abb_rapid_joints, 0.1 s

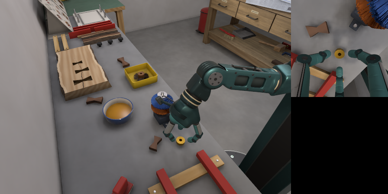R joints 15 -4 104 18 -63 152, 412 -60 892, 0 0 -100, -98 -18 0, 50, tips 0 -33 153, 29 17 153, -29 17 153. Torso joints 824. Base. Camera 609 277 1430, -16 -71 -68, -96 26 -4
MoveAbsJ [15.4,-4.3,103.6,17.9,-63.4,151.6], vmax, fine, tool0;
g_MoveTo 49.8;
Set_thumb [0.0,-33.1,152.8];
Set_index [28.8,16.6,152.7];
Set_middle [-28.8,16.6,152.6];
Set_torso [824.0];
Set_base [0.0,0.0,0.0];

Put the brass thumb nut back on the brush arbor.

MoveAbsJ [15.4,-4.4,103.1,18.1,-62.9,151.4], vmax, fine, tool0;
Set_thumb [0.0,-32.8,152.7];
Set_index [28.7,17.0,152.7];
Set_middle [-28.6,16.5,152.6];
